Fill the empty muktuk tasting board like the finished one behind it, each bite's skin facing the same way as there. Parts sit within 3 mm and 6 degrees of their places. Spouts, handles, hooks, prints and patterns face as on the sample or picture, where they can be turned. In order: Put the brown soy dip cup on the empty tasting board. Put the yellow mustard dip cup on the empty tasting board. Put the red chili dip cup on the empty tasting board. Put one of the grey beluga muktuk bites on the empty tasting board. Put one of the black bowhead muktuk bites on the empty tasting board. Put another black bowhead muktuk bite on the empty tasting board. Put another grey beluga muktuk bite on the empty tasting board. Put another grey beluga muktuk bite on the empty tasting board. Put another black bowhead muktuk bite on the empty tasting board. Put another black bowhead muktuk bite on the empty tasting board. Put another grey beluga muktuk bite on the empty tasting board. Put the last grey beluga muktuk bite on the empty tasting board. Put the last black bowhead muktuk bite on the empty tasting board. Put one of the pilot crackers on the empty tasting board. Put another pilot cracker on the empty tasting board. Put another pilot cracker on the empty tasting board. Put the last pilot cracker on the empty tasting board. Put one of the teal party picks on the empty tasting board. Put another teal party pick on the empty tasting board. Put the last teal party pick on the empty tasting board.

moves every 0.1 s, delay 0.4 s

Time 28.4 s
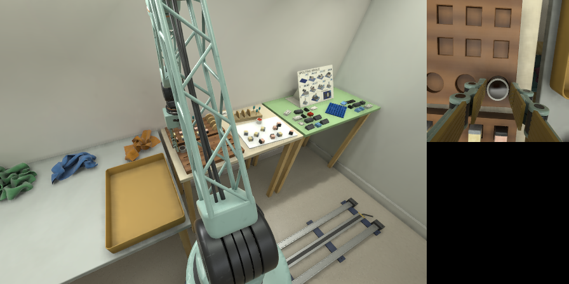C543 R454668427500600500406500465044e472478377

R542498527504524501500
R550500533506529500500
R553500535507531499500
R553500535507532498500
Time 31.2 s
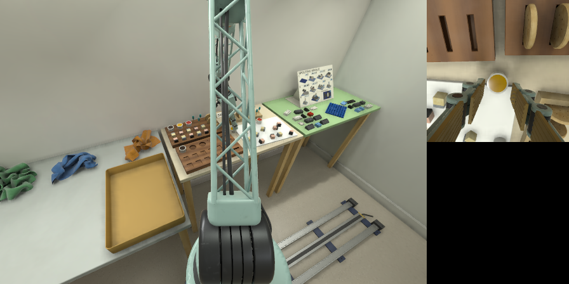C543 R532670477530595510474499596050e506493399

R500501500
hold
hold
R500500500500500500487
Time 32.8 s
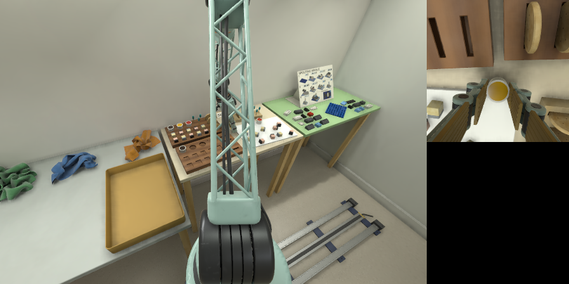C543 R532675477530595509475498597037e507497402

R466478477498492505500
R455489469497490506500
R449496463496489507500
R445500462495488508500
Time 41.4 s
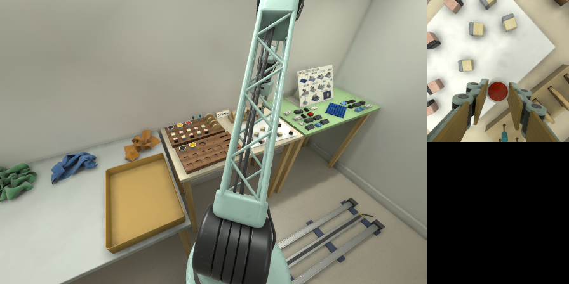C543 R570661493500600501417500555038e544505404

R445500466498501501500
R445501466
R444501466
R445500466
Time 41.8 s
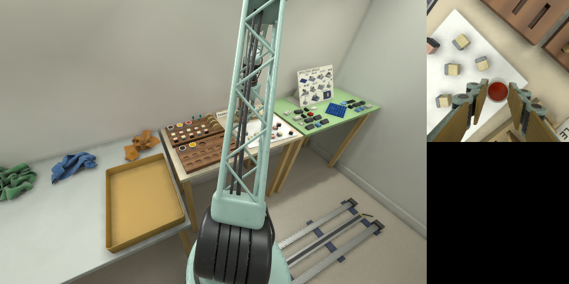C543 R544661477501600502417500555038e528491395

R444500466
R444500466
R444501466
R445501466
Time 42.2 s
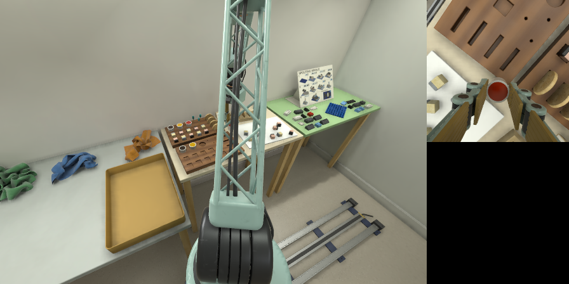C543 R521661464502600502417500556038e515484390

R447501467
R454505472
R464510478
R478514487
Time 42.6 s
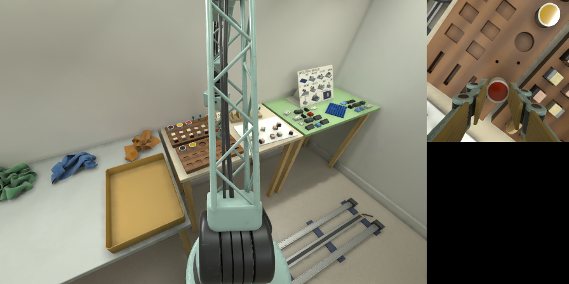C543 R499661450502600501417501556038e501478384

R489512493
R496508498
hold
hold
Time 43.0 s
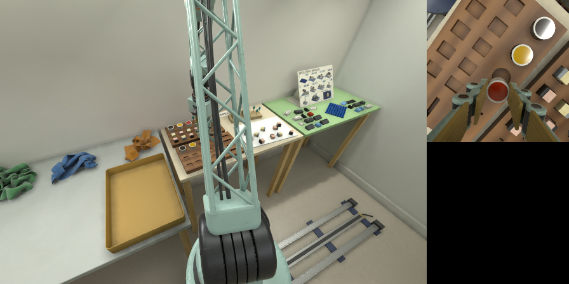C543 R483664441502600501417501556038e491478382

hold
hold
R500504500
R500508500
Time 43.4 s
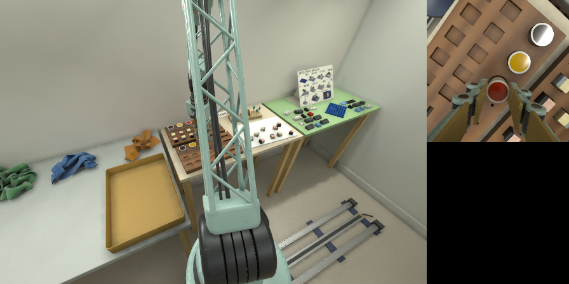C543 R482666440501600500417500556038e490479383

R500510500
R500510500
R500509500
R500508500
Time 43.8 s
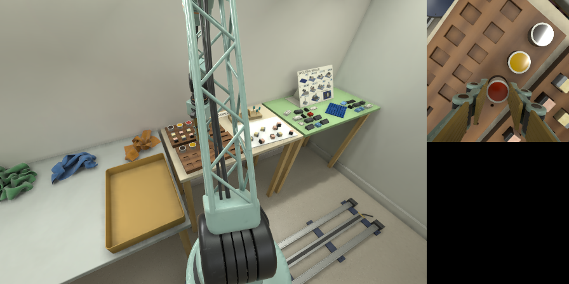C543 R482667441500600500417500556038e491479384

R500504500
R500502500501500500508
hold
hold
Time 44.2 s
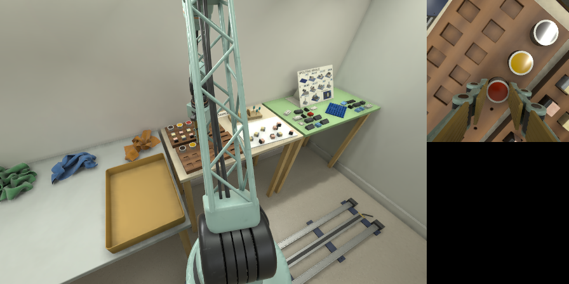C543 R482672441500600500417500556038e490482387

hold
hold
hold
R500496500
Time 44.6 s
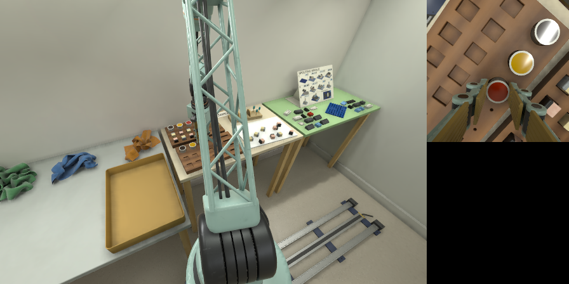C543 R482672441500600501417500556043e490482387

R500489500
R502478501500501500500
R506472502500502500500
R518477503500505500500
R532486506500509500491
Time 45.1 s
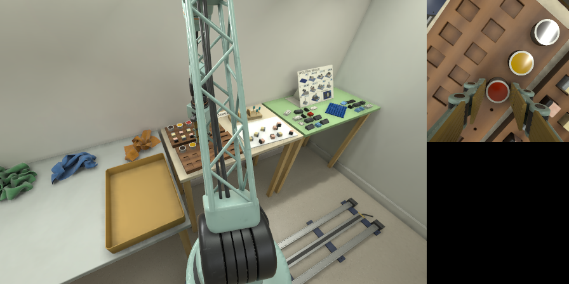C543 R482671441500600501417500556046e490482387

R550496509499514500500
R561499511499517500500
R568500513500519500500
R569500512500520499500
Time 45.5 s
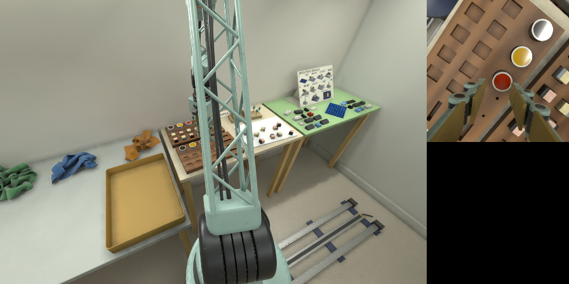C543 R489661442500600501421500561046e496476380

R570500512500520498500
R569501513500520498500
R570501513500520498500
R568501512500519498500
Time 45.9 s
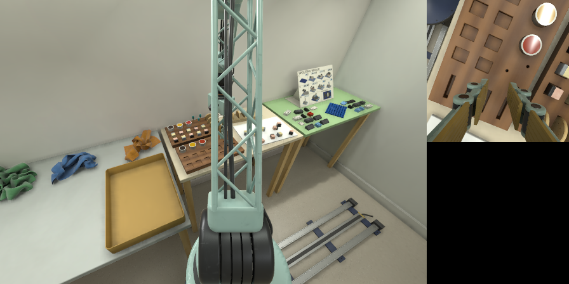C543 R515661446499600500440499580037e512477382

R560507511500517498500
R549513508500514497500
R532517506500509497500
R516514503501505497500
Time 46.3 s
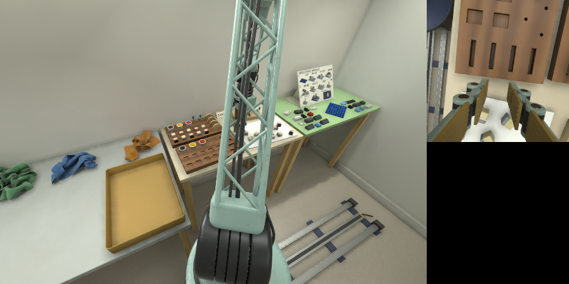C543 R543661451498600500464500593037e530481384

R505509501
R501504500501500498500
hold
hold
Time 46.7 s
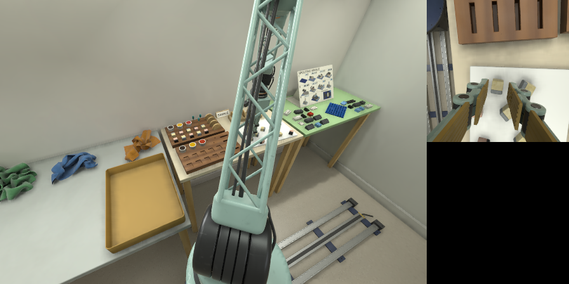C543 R558666453499600499478500598037e539486387

R500503500
R500507500
R500513500
R500515500
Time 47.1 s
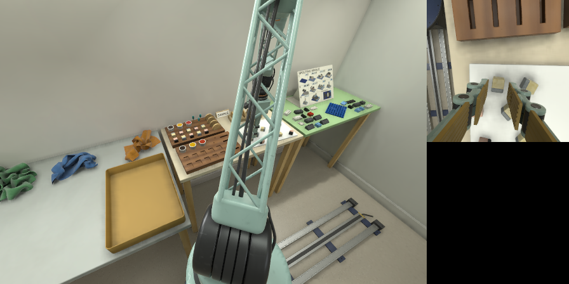C543 R558667453500600500478500598037e539486388

R500515500
R500511500
R500507500
R500504500
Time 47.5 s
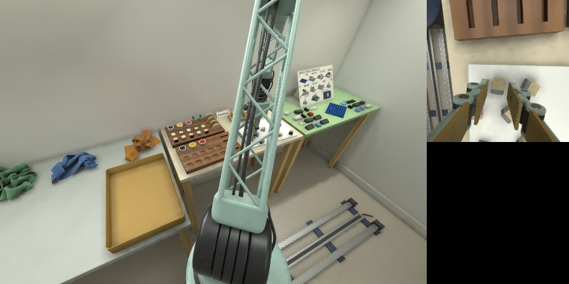C543 R558672453500600500478500598037e539489390

hold
hold
R500500500500500500487
hold
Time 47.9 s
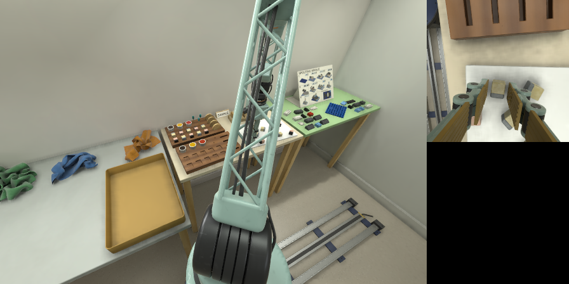C543 R558675453500600500478500598037e540491392

hold
hold
hold
hold
R500496500
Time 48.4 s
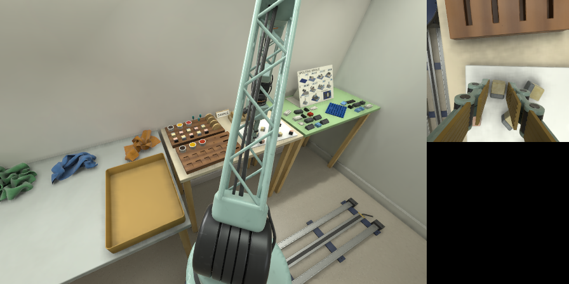C543 R558675453500600500478500598028e540491392

R499490500
R493478497500496500500
R485471493500492500500
R470472487500485500500
R457482481500478500500
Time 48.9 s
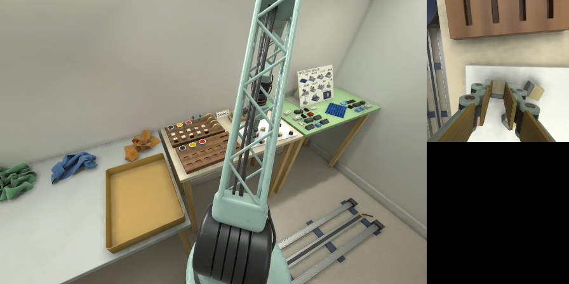C543 R558674453500600500478500598024e539490391

R446492476499472500500
R442497473499469500500
R440501473498468500500
R439501473499468501500
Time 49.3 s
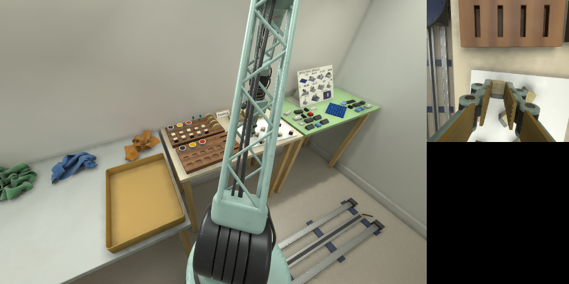C543 R552665450501600501467499594024e534483385

R439501473498468502500
R440500472498468502500
R440500473498468502500
R439501472498468502500
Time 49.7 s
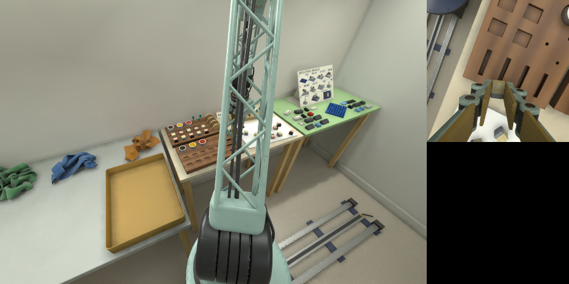C543 R526663439502600501427501569024e515475379

R439500473499468502500
R438501473499468502500
R440501472498469502500
R441502473498469502500
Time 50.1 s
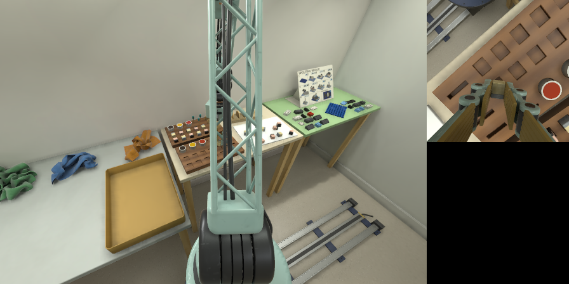C543 R504663430502600501406502535024e504473376

R449505477498473502500
R459508482498478502500
R474512489498486502500
R486512493499493503500
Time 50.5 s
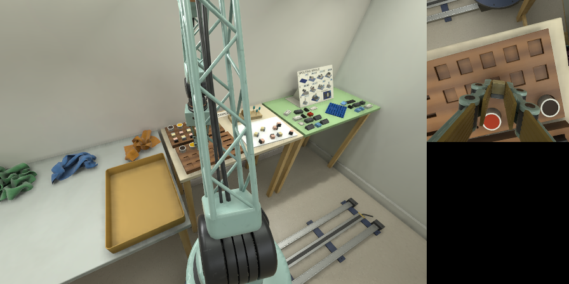C543 R479663419502600501401502490024e487470371

R495508497
hold
hold
hold
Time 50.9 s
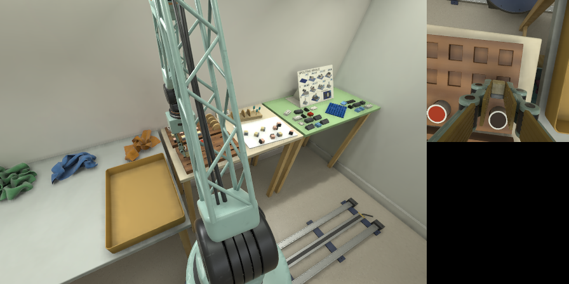C543 R462666412503600501409503459024e475472370

R500504501
R500507500
R500509500
R500508500
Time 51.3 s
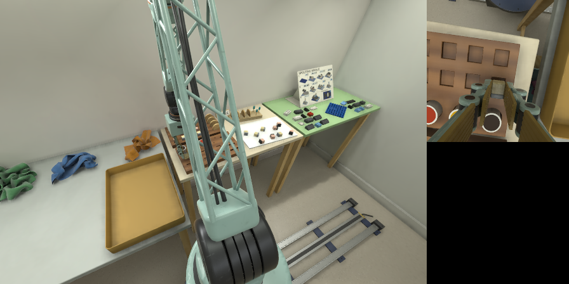C543 R461668411500600500409500458024e474473371

R500507500
R500506500
R500503500
R500502500500500500509
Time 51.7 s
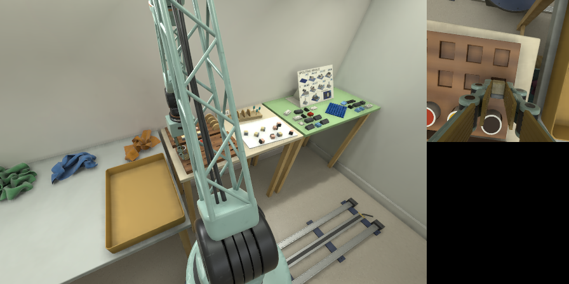C543 R461670411500600500409500458024e474474373

R500501500
hold
hold
hold
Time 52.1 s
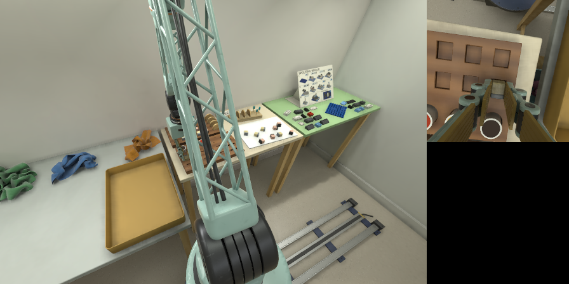C543 R461672411500600500409500458024e473476375

hold
R500496500
R500490501
R501477501
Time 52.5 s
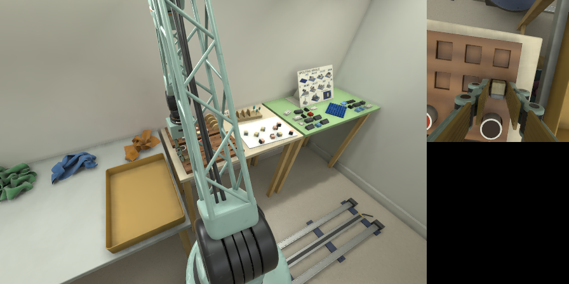C543 R461673411500600500409500458033e473476375

R505468503500501500504
R516469508
R528479515499502500500
R542490523499504500500
R553497528499505499500
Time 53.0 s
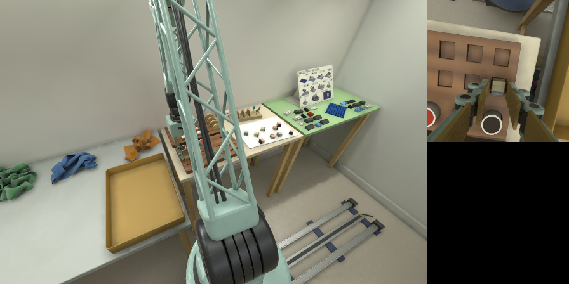C543 R461668411500600500409500458033e475473372

R559500532500505499500
R561501533500505499500
R562500533501506498500
R562501533501506498500
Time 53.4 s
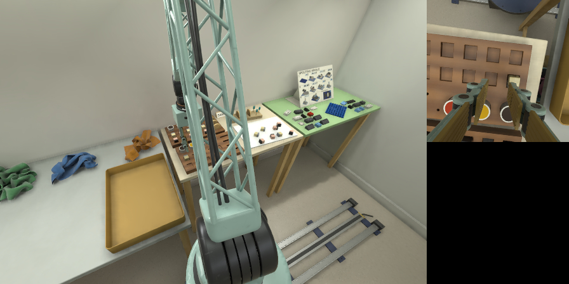C543 R474658418499600500408499461037e488468368

R562501533501505497500
R563501533501505497500
R561501533501505497500
R561500532501505498500
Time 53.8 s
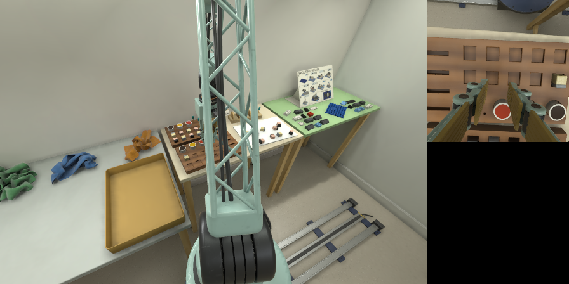C543 R499658431498600499405498469037e504471374

R562501533501506498500
R562501533502506497500
R562501533502505497500
R561501533501505498500
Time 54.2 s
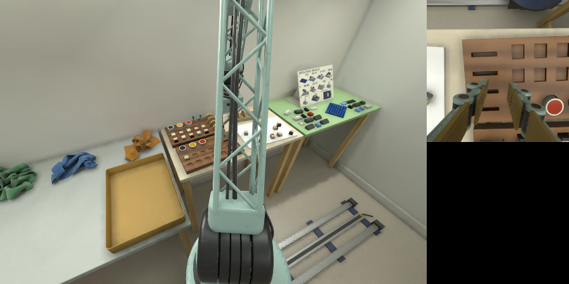C543 R524658444498600498403498475037e520476380

R563501534501506498500
R562501534501506498500
R561500533502505497500
R562501533502505497500
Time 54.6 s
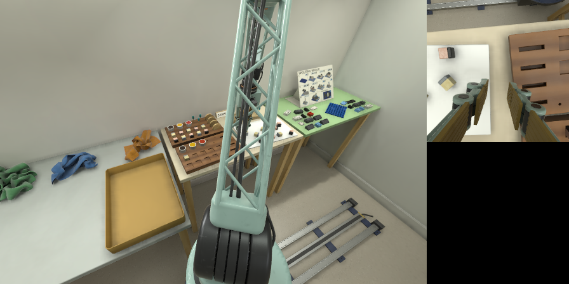C543 R549658457498600499402498483037e534483386

R561501533502505498500
R561502533501505498500
R561502533501505498500
R559505533502505498500
